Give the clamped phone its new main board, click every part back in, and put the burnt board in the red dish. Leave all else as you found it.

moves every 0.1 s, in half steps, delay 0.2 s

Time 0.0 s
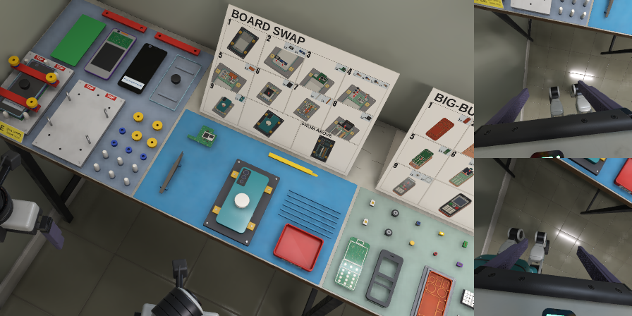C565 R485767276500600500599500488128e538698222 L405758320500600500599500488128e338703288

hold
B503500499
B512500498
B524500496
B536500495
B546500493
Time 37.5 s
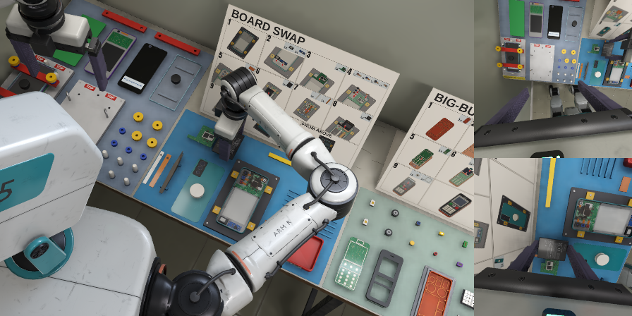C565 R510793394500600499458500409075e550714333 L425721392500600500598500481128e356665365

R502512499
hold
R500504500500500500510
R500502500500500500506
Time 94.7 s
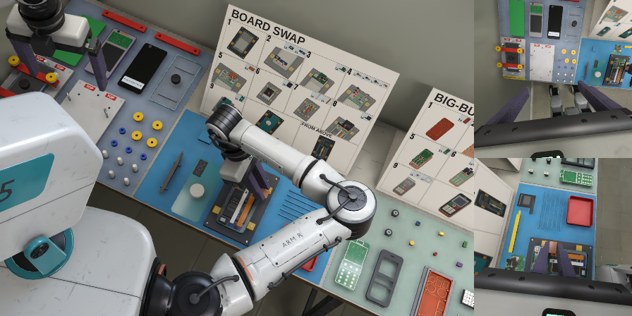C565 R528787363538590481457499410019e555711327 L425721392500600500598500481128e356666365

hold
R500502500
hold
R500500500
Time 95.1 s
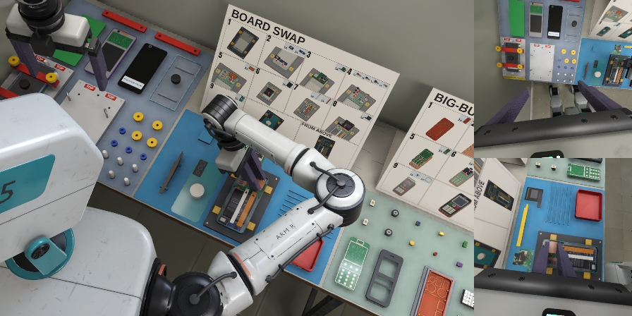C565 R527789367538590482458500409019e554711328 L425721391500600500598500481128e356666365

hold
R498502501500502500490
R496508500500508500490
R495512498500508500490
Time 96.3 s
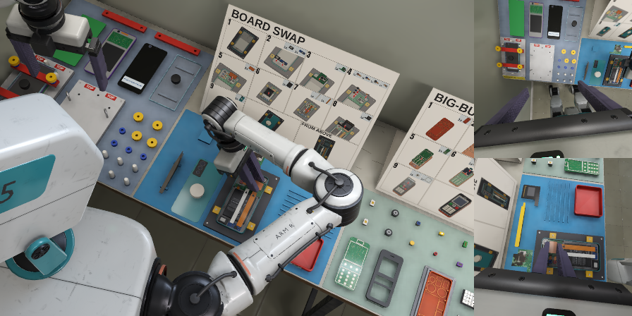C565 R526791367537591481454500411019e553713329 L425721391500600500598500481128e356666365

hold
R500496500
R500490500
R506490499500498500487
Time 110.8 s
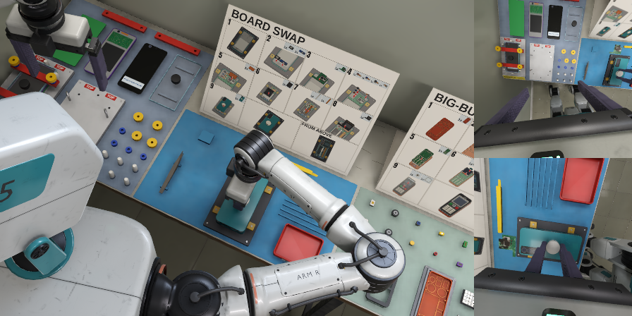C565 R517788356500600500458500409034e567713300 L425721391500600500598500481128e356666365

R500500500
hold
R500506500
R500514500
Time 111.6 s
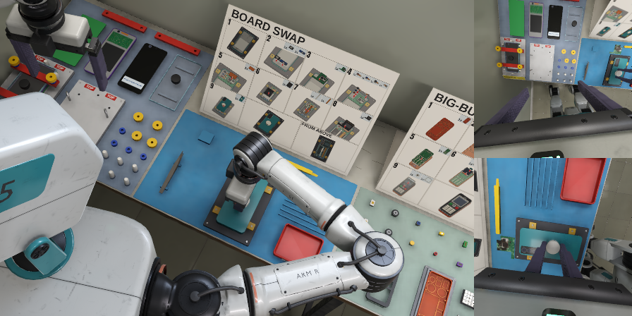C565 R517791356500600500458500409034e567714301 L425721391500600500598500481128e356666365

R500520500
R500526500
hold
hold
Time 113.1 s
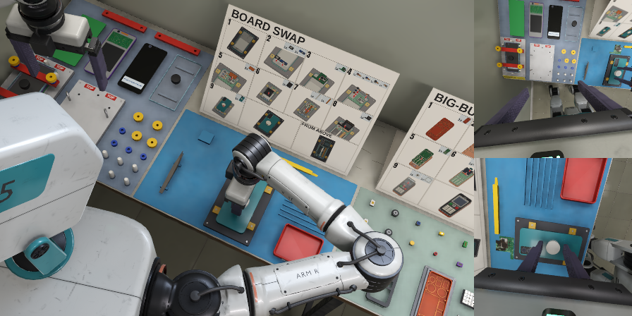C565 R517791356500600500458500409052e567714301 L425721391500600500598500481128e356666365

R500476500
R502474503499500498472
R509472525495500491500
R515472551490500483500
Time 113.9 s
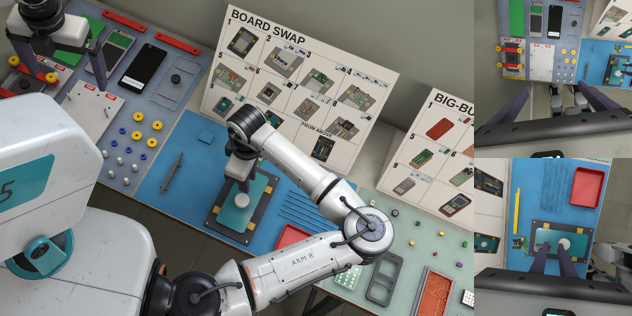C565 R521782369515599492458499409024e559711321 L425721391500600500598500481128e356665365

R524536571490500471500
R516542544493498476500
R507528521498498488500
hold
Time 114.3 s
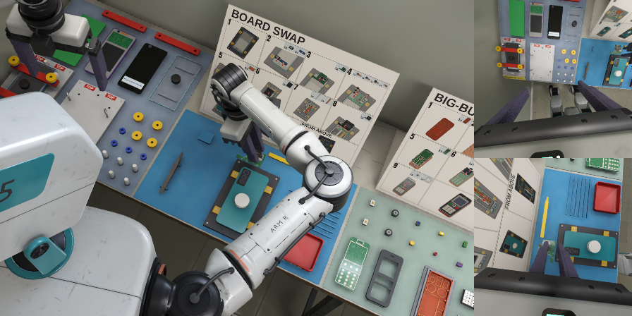C565 R527788387535592482457499410024e544713339 L425721392500600500598500481128e356665365

R503502501502500499500
hold
R500502500
R500504500
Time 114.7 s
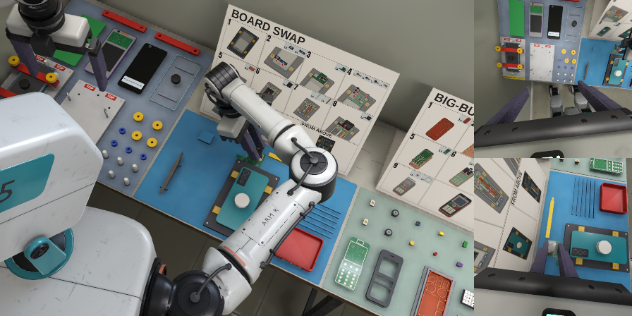C565 R527790388538591482458500409024e543714340 L425721391500600500598500481128e356665365

R500514500
R498524501
R498522501
R500514500
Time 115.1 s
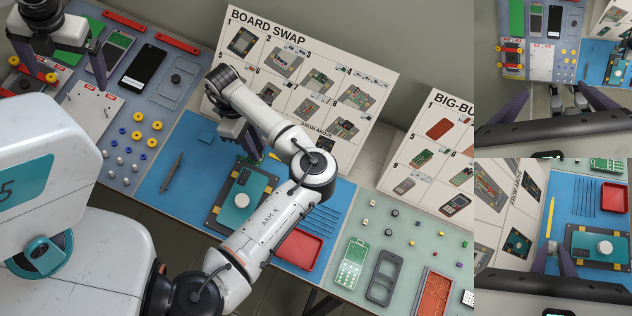C565 R527793388538591482458500409024e543715340 L425721391500600500598500481128e356665365

hold
hold
R500502500500500500476
hold
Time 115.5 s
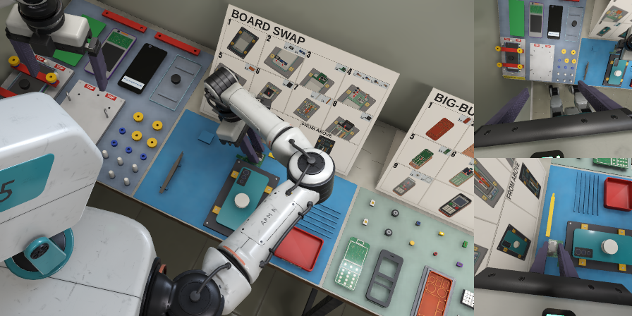C565 R527795389538591482458500409024e543716340 L425721391500600500598500481128e356665365

hold
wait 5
R502498499
R502490499
R500478500
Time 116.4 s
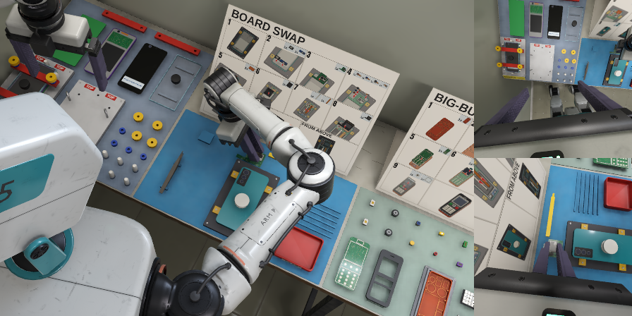C565 R527795388538591482458500409018e543716340 L425721391500600500598500481128e356665365

R501468497
R509470479
R519476457
R532484434
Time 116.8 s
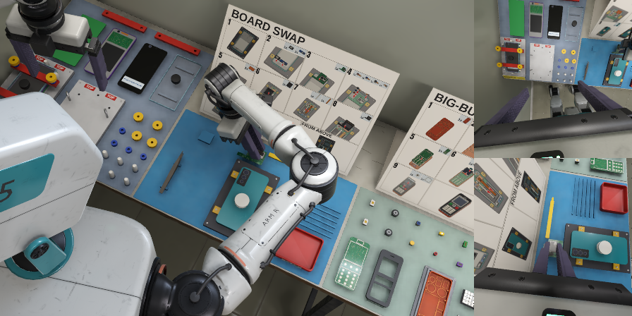C565 R528789387538591482458500409018e545713338 L425721392500600500598500481128e356665365

R539490418
R541494410
R540496408
R539498407
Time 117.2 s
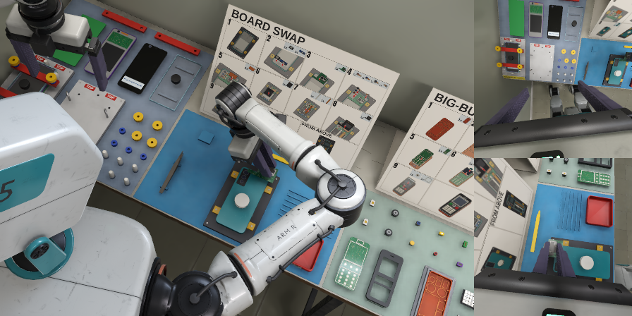C565 R536786370538591483458501409018e557711324 L425721391500600500598500481128e356665365

R542500407
R542502407
R540504408
R539506411
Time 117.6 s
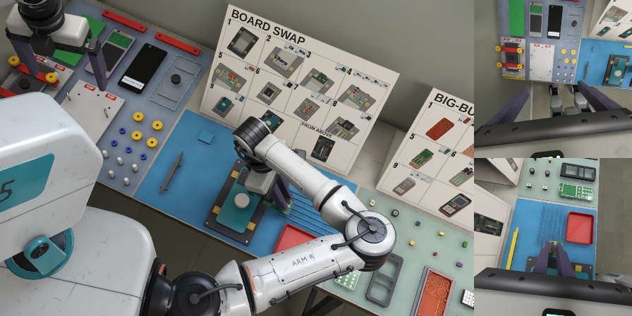C565 R545786349538591483458501409018e566712303 L425721391500600500598500481128e356665365

R539508414
R531512429
R522514449
R512510473
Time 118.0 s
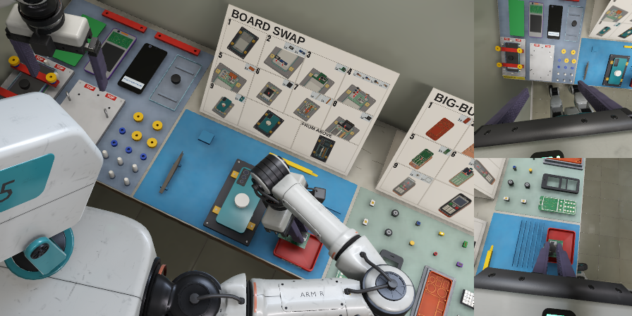C565 R553788331538591483458501409018e569713282 L425721391500600500598500481128e356665365

hold
hold
hold
R498510501
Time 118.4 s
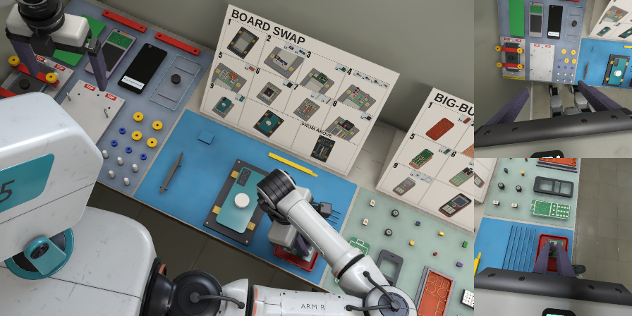C565 R554789327538591482458500409018e569713278 L425721391500600500598500481128e356665365

R498520501
R500520500
R501514502
R498508501
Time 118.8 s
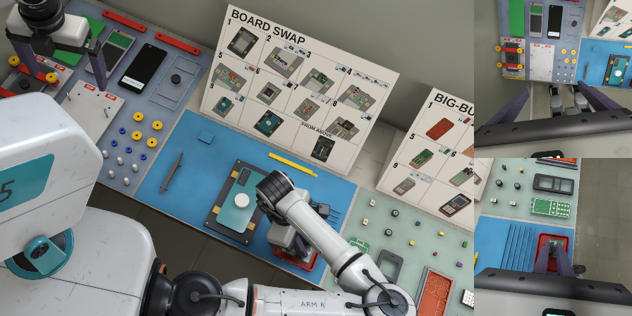C565 R554793327538591482458500409018e569714279 L425721391500600500598500481128e356665365

R500506500500500500510
R500502500500500500506
hold
hold
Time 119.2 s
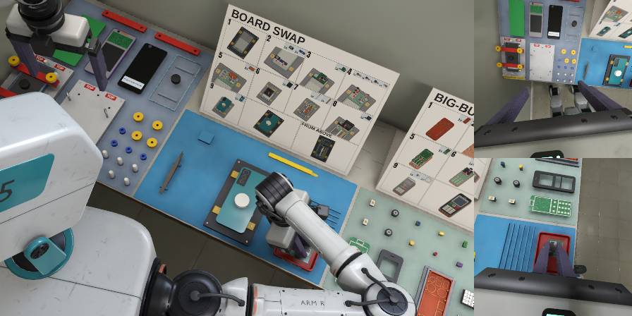C565 R554794327538591482457500409018e569714279 L425721391500600500598500481128e356665365

hold
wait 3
R500494500
R500486500
R500472500
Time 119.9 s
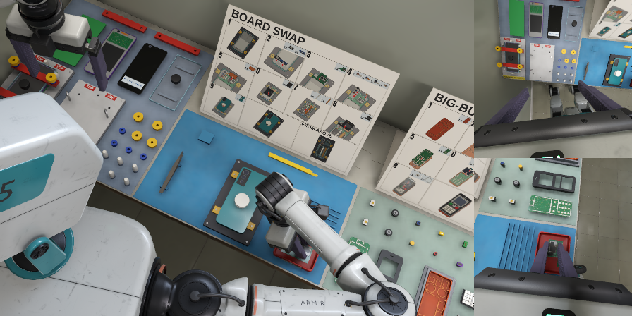C565 R554793327538591482457500409024e569714279 L425721391500600500598500481128e356665365

R500456500
R500436500
R500422500
R500420500
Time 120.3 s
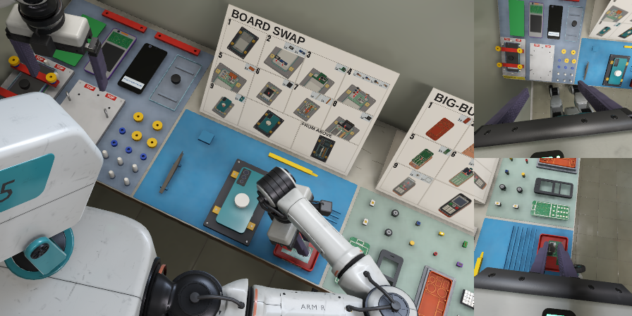C565 R554784327538591482458500409024e569713277 L425721391500600500598500481128e356665365

R500426500
R502448499
R500468500
R500480500e500486504 Le500500500
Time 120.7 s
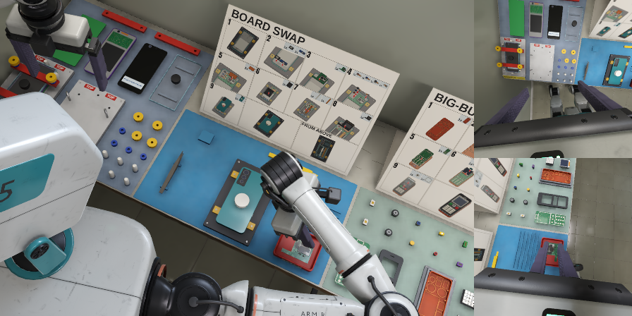C565 R554768327538591483458500409024e569711276 L425721391500600500598500481128e356665365

hold
R501496502
hold
hold
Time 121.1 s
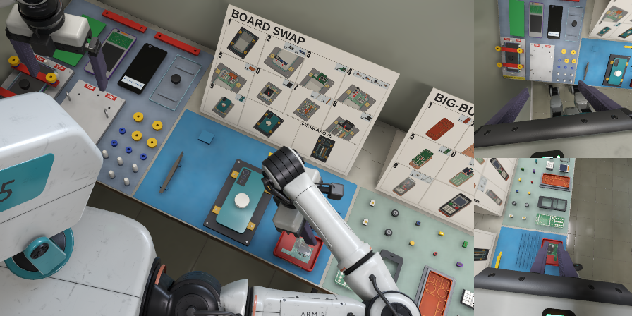C565 R554765327538591482458500409024e569709276 L425721391500600500598500481128e356665365

hold
hold
hold
hold
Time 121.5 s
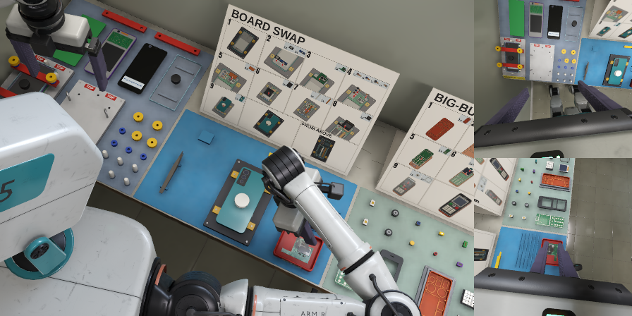C565 R554766327538591482458500409024e569709277 L425721391500600500598500481128e356665365

hold
hold
hold
hold
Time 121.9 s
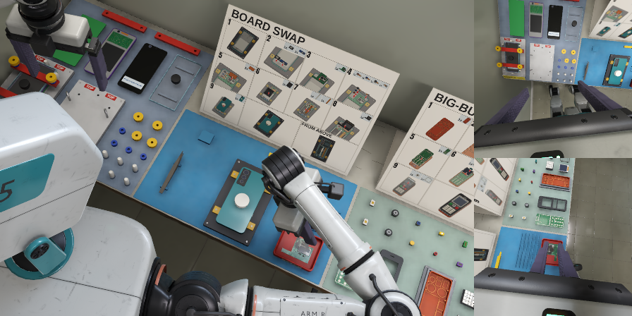C565 R554766327538591482458500409024e569709277 L425721391500600500598500481128e356665365

done
